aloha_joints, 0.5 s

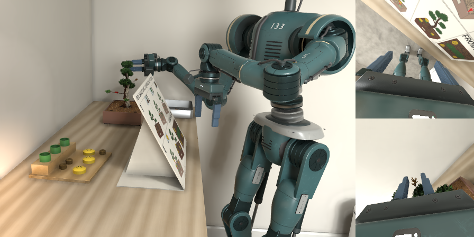R joints 9 17 61 100 64 -58 -1, 434 -623 1099, 97 -22 -7, -19 -60 -78, 32. L joints 72 27 -80 116 -104 98 -94, 360 59 1019, 0 0 -100, 0 -100 0, 110. Torso joints 497. Base. Camera 895 1039 1317, -39 -88 -26, -92 39 5
[1.260, 0.478, -1.395, 2.026, -1.807, 1.716, -1.636, 1.00, 0.156, 0.292, 1.066, 1.745, 1.115, -1.005, -0.010, 0.29, 0.497, 0.000, 0.000, 0.000]

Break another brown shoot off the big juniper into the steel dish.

[1.261, 0.478, -1.395, 2.026, -1.806, 1.716, -1.636, 1.00, 0.157, 0.293, 1.065, 1.744, 1.114, -1.004, -0.010, 0.00, 0.497, 0.000, 0.000, 0.000]
